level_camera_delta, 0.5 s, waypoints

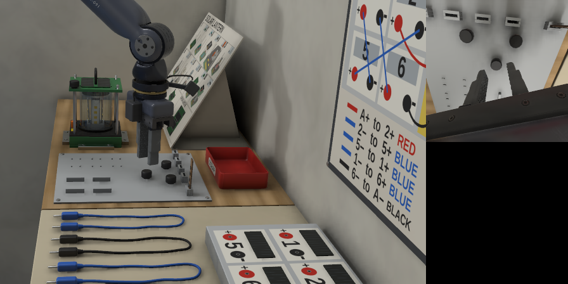R -101 430 1187, 0 100 0, 55 0 -84, 34. Base. Camera 1283, 2 31 95, 100 -7 0

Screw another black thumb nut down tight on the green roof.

R500513500500499499500 B500500500
